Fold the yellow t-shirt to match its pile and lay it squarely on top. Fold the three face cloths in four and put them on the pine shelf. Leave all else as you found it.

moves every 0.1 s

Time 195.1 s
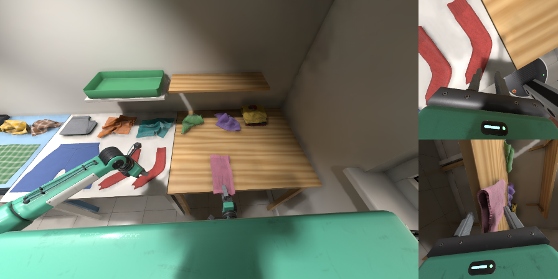C552 R519696313490531594497405531071e608641256 L414670327517597518579498439031e349603244 E497552

hold
R501499499501500500494
hold
R501499500500500500493
hold
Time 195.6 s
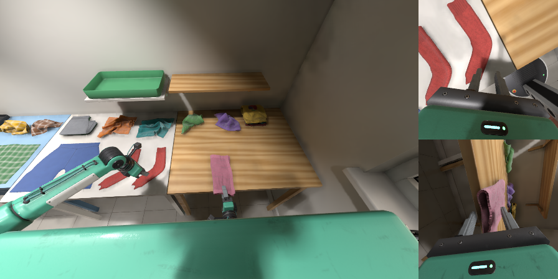C552 R519696314490531595497405531058e608641256 L414670327517597518579498439031e349603244 E497552

R501498499500500500492
hold
R501497499500500500493
R501496499
R501496498500500500492
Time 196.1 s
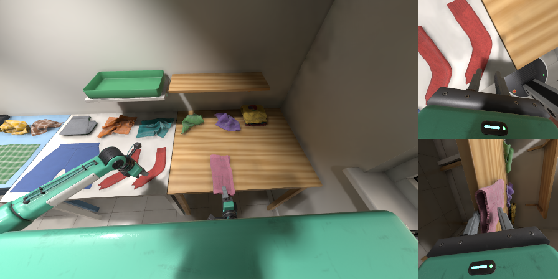C552 R519695313490531595497405531035e608640256 L414670327517597518579498439031e349603244 E497552

R500496498
R500496498500500501494
R501496498
R501496497500500500497e501499503
hold
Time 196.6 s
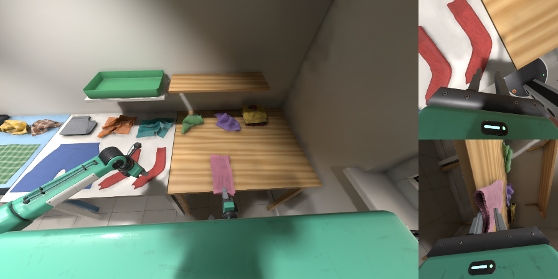C552 R519693312490531594497405531026e609640256 L414669327517597518579498439031e349603244 E497552

R501498498500500500491
R501499499
R501502500501500500492
R501504500
R500503500500500500497
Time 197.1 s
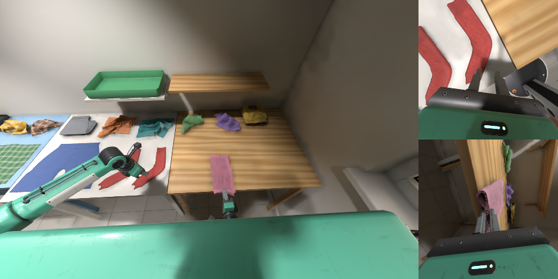C552 R519694312490531595497405530005e609640256 L414669327517597518579498439031e349603244 E497552

R500502499
R501500499500500500497
hold
hold
hold
R500495501497501500500
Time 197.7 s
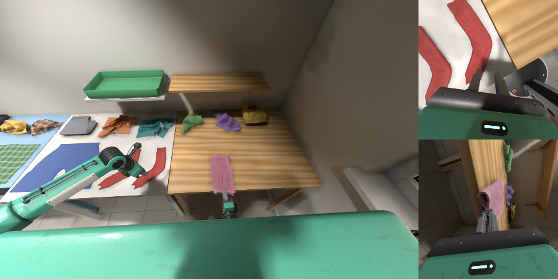C552 R519694312490531594497405531005e609640256 L414669327517597518579498439031e349603244 E497552

R500489502494501500500
R501482503490501499500
R501478504487502499500
R500477506486502499500
R500478507486502499500e504494515
